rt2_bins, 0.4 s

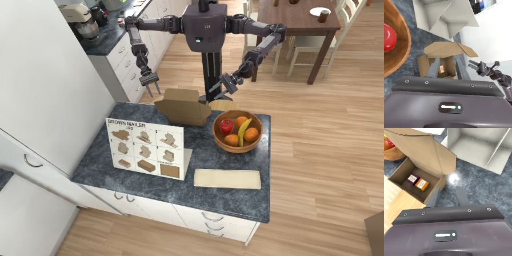R 649 -206 1070, 59 45 -67, 57 -82 -4, 40. L 667 161 1119, 51 -76 -41, -27 -59 77, 40. Base. Camera 1468 332 1885, -57 -24 -79, -23 96 -13

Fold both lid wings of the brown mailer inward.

0 171 134 142 135 106 193 162 136 149 113 198 76 75 162 128 128 128
